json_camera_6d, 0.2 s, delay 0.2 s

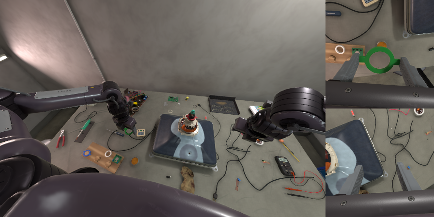R 356 105 485, 29 30 91, 85 34 -39, 58. L -198 125 637, 0 64 77, 92 30 -25, 71. Base. Head 15 50. Camera 914, 0 -64 -77
{"right": {"position": [0.356, 0.105, 0.485], "rotation": [0.430, -0.888, 0.161, 0.855, 0.344, -0.389], "gripper": 0.058}, "left": {"position": [-0.198, 0.125, 0.637], "rotation": [0.395, -0.705, 0.589, 0.919, 0.303, -0.253], "gripper": 0.071}, "base": [0.000, 0.000, 0.000], "head": [0.262, 0.873]}

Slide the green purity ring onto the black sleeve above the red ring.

{"right": {"position": [0.357, 0.105, 0.485], "rotation": [0.430, -0.888, 0.160, 0.855, 0.344, -0.388], "gripper": 0.058}, "left": {"position": [-0.105, 0.083, 0.620], "rotation": [0.342, -0.720, 0.604, 0.940, 0.260, -0.222], "gripper": 0.065}, "base": [0.000, 0.000, 0.000], "head": [0.262, 0.873]}
